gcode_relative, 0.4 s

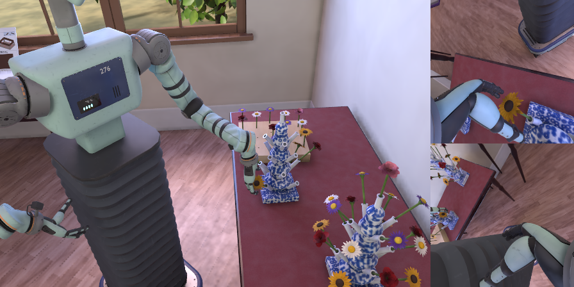R 122 -202 1001, -33 92 -22, 54 -1 -84, 81, tips 13 -10 103, 18 89 104, 3 90 105. L 350 379 873, -1 64 -77, -40 70 59, 77, tips 13 5 105, 20 -84 105, 5 -84 105. Base. Camera 951 -374 1781, -59 54 -60, 71 70 -6

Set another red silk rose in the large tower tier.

T1 G91 G1 X0.1 Y0.3 Z0.1
T2 G91 G1 X-10.7 Y-27.0 Z47.2 A-1.4 B-2.0 C6.6 S76.8
